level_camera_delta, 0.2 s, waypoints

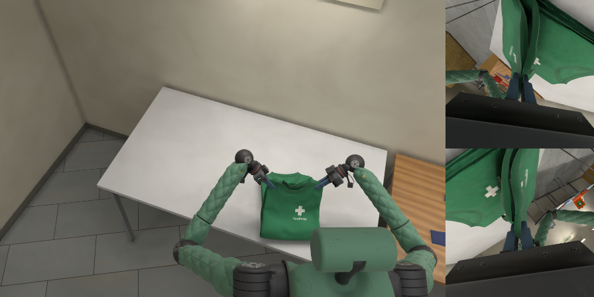R 502 1563 954, -77 58 -26, 0 -41 -91, 8. L 279 1563 953, 69 66 -30, -1 42 91, 7. Base. Camera 2609, 2 80 60, 100 -2 0

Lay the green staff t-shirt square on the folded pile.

R499512512496500499499 L500510512496500500498 B500500500
